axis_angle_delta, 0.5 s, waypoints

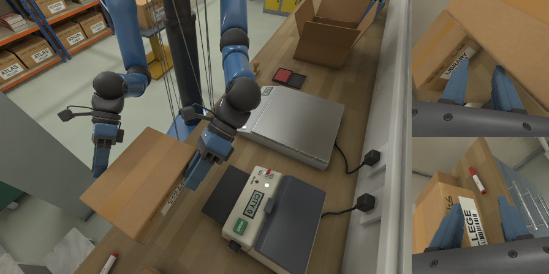R 700 -331 184, 74 -34 -59, -67 -44 -59, 49. L 796 -98 209, 45 -66 -60, -80 0 -60, 35. Camera 994 -85 620, -60 9 -80, 22 97 -5

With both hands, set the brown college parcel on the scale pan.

right position: 0.5 11.7 1.5; rotation: 0.06 -0.07 1.00 15.0; gripper: 5.3
left position: -4.6 10.6 1.4; rotation: -0.22 0.00 0.98 11.9; gripper: 3.5
